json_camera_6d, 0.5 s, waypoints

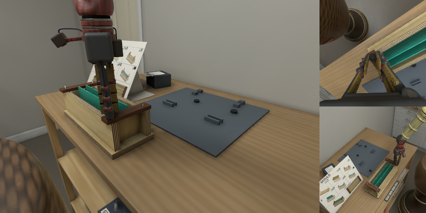R -128 5 457, 2 92 40, -23 -39 89, 24. Base. Camera 325, -1 -92 -40
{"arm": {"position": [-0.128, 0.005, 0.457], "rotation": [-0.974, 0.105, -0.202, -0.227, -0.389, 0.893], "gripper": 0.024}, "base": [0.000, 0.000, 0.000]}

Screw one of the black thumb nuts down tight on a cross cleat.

{"arm": {"position": [-0.129, 0.005, 0.457], "rotation": [-0.682, -0.289, 0.672, 0.731, -0.284, 0.620], "gripper": 0.000}, "base": [0.000, 0.000, 0.000]}
